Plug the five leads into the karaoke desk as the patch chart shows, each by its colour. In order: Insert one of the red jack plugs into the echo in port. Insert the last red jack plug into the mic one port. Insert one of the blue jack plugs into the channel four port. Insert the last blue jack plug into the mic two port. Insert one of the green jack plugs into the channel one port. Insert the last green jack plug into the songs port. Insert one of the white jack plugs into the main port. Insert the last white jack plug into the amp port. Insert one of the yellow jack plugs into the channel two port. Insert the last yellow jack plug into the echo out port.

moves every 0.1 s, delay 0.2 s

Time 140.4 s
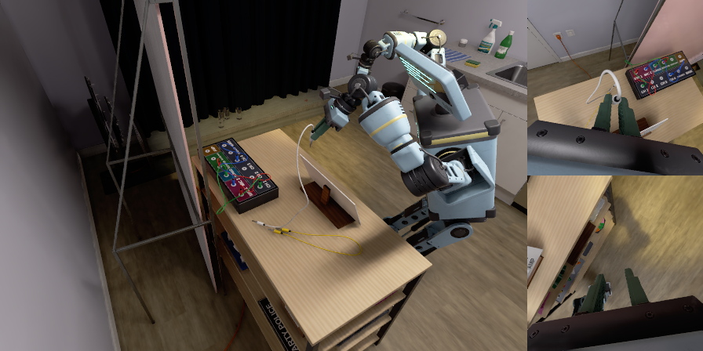C541 R618685633475597506527501596032e709628641 L541643463442582503506500600013e612644412

hold
hold
hold
hold
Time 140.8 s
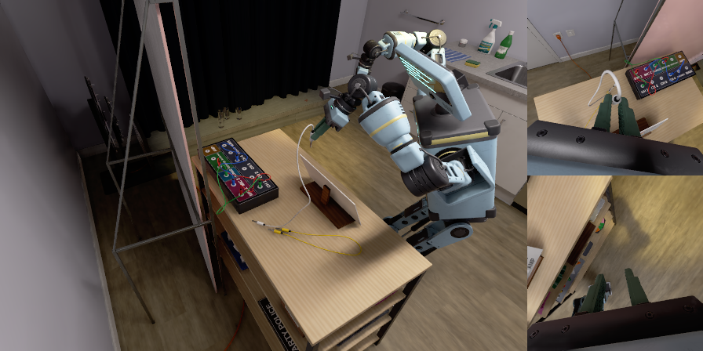C541 R618685633475597506527501596032e709628641 L541643463442582503506500600013e612644412

hold
hold
hold
hold
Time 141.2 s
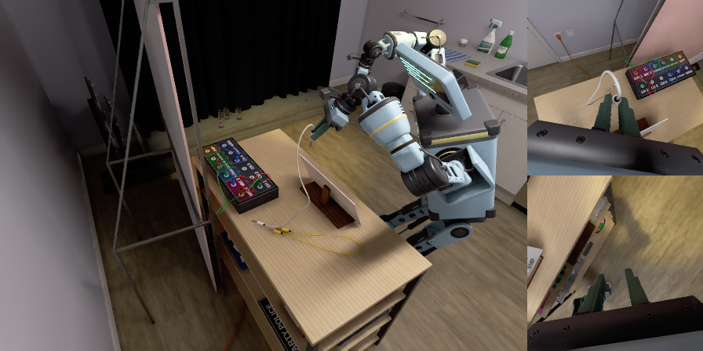C541 R618685633475597506527501596032e709628641 L541643463442582503506500600013e612644412

B502498500
B506494500
B510490500
B514486500
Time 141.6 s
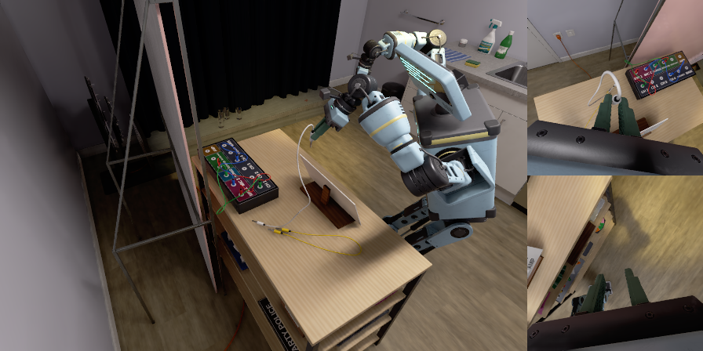C541 R618684633475597506527500596032e708628641 L541643463442582504506500600013e612644412

B519482500
B523478500
B525475499
B528472499
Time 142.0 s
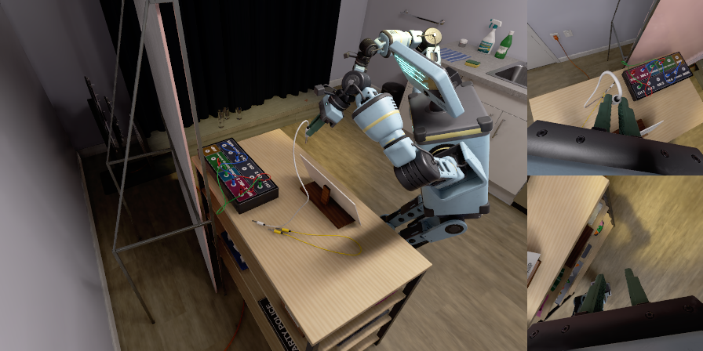C541 R614684640475597506527500596032e704628648 L537643470442581504506500600013e608644419

B531469500
B533466500
B535464500
B537463499
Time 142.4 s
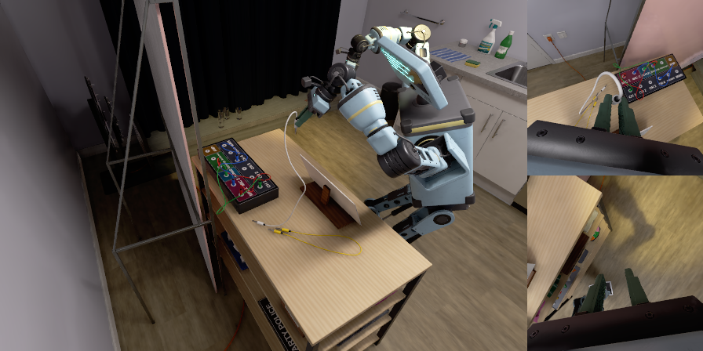C541 R606684655475597506527500596032e696628663 L529643485442581504506500600013e600644434

B538463499
B539462499
B539462500
B538463500
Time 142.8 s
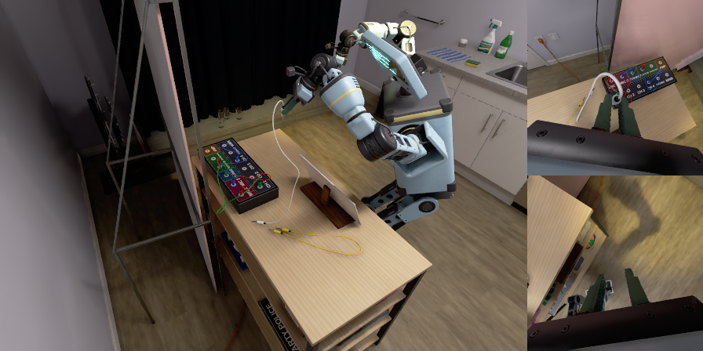C541 R595685675475597506527501596032e686628683 L518643505442582504506500600013e589644454

B537463500
B536464499
B534466499
B531469500
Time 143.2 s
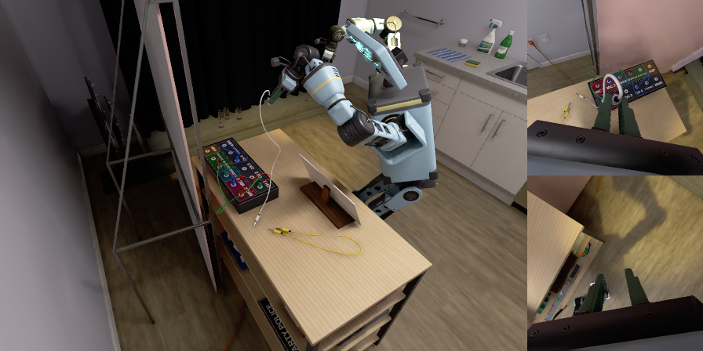C541 R583685695475597506527501596032e674628703 L506643526442582504506500600013e577644475

B529471500
B527473500
B524477500
B520480500
